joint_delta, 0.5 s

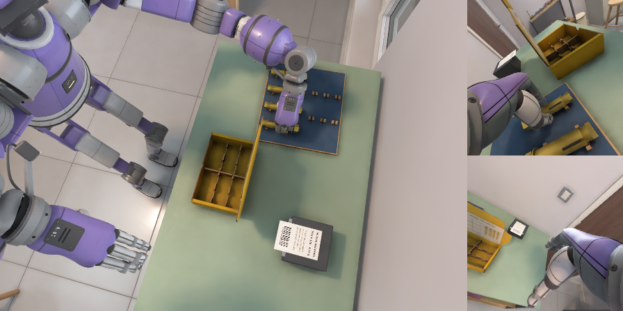R joints 102 66 -30 122 79 -108 44, 435 -284 376, 0 0 -100, 100 0 0, 96, tips 15 -12 123, 21 106 124, 4 106 125, -13 107 122. L joints 82 30 -45 55 85 -77 -69, 602 183 32, -1 0 -100, -21 98 0, 6, tips 15 -32 124, 16 -62 125, 6 -44 71, -10 -40 62. Torso joints 420. Base. Camera 652 -227 912, -15 28 -95, 91 40 -3

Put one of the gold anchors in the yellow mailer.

R500501501501501500500500 L513513505531502479529494t503470486i506532485m500500495r500499495
